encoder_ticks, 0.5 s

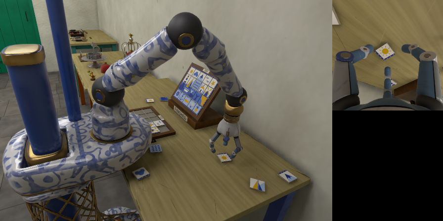R joints 48 44 32 105 -31 39 -102, 487 -170 68, 2 4 -100, -24 97 3, 72, tips 0 -44 147, 38 22 147, -37 22 146. Torso joints 584. Base. Camera -67 -715 626, 39 79 -47, 90 -43 4
2591,2550,2414,3247,1692,2495,887,72,0,-44,147,38,22,147,-37,22,146,584,0,0,2048

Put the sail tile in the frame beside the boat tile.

2688,2690,2443,3002,1712,2592,689,72,0,-45,147,38,22,147,-37,22,146,584,0,0,2048
